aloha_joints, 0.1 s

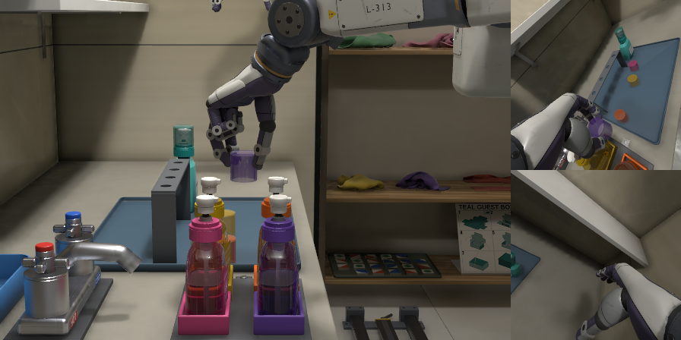R joints 83 50 -50 105 -115 100 -137, 568 -258 393, 0 0 -100, 100 0 0, 96, tips 15 -12 123, 21 106 124, 4 106 125, -13 107 122, -28 104 102. L joints 97 95 -106 119 89 -45 -5, 446 395 178, 1 -1 -100, -89 46 -2, 28, tips 15 -24 124, 24 -67 125, 5 -67 125, -9 -41 57, -22 -41 51. Torso joints 718. Base. Camera 244 1483 377, 16 -97 -19, -99 -17 0
[1.699, 1.666, -1.843, 2.069, 1.547, -0.790, -0.095, 0.30, 0.015, -0.024, 0.124, 0.024, -0.067, 0.125, 0.005, -0.067, 0.125, -0.009, -0.041, 0.057, -0.022, -0.041, 0.051, 1.451, 0.879, -0.868, 1.841, -2.000, 1.745, -2.386, 1.00, 0.015, -0.012, 0.123, 0.021, 0.106, 0.124, 0.004, 0.106, 0.125, -0.013, 0.107, 0.122, -0.028, 0.104, 0.102, 0.718, 0.000, 0.000, 0.000]

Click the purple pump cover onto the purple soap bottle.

[1.827, 1.772, -1.830, 1.964, 1.729, -0.955, -0.348, 0.14, 0.019, -0.059, 0.111, 0.022, -0.048, 0.119, 0.005, -0.051, 0.118, -0.010, -0.043, 0.056, -0.021, -0.041, 0.051, 1.452, 0.878, -0.869, 1.840, -2.001, 1.746, -2.386, 1.00, 0.015, -0.012, 0.123, 0.021, 0.106, 0.124, 0.004, 0.106, 0.125, -0.013, 0.107, 0.122, -0.028, 0.104, 0.102, 0.718, 0.000, 0.000, 0.000]
